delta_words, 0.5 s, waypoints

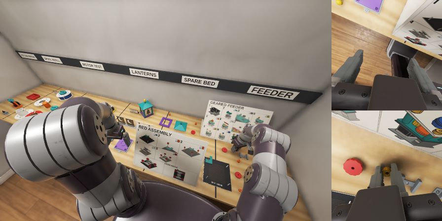R 504 763 391, 1 100 0, 97 -1 23, 19. L -245 514 302, -1 100 1, 100 1 -9, 94. Base. Camera 1586, 0 69 73, 100 0 0

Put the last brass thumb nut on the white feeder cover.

R right 28 up 79 near 66 ccw 32 close 19 L right 0 tipaway 0 B500500500
